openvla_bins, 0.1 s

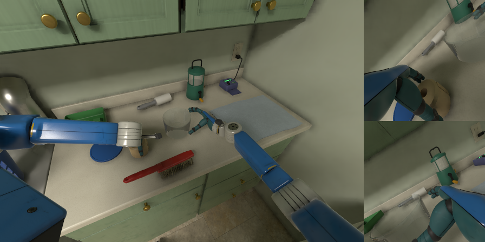R 34 -2 763, -95 18 24, 3 -73 68, 96, tips 15 -32 111, 21 124 112, 4 125 113. L -190 95 662, -3 67 74, 41 68 -61, 96, tips 15 10 124, 21 -103 125, 4 -103 125. Base. Camera 588, 0 -72 -69

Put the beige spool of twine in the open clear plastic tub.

135 120 118 126 137 128 255 128 128 128 128 128 128 128 128 128 128 128 128 128 128 128 255 128 128 128 128 128 128 128 128 128 128 128 128
